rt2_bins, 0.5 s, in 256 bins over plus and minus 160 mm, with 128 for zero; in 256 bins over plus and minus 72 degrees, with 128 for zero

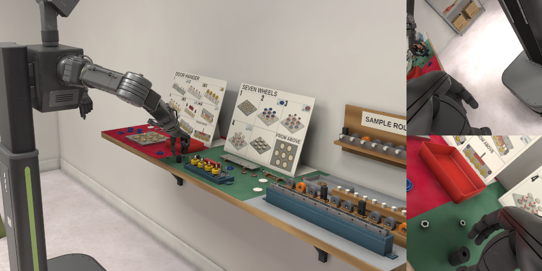R 430 -318 44, 0 0 -100, 97 26 0, 38, tips 12 14 105, 20 65 105, 5 65 105, -8 34 56, -17 33 50. L 312 357 78, 0 0 -100, 14 99 0, 18, tips 13 -18 104, 13 -61 106, 6 -37 62, -8 -34 55, -18 -33 50. Base. Camera -619 -1915 640, 57 78 -27, 81 -59 1

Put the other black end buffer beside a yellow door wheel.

0 128 129 115 128 128 128 175 128 134 128 128 123 128 128 123 128 128 128 128 128 128 128 128 128 128 128 128 128 199 128 128 128 128 128 128 128 128 128 128 128 128 128 128 128 128 128 128
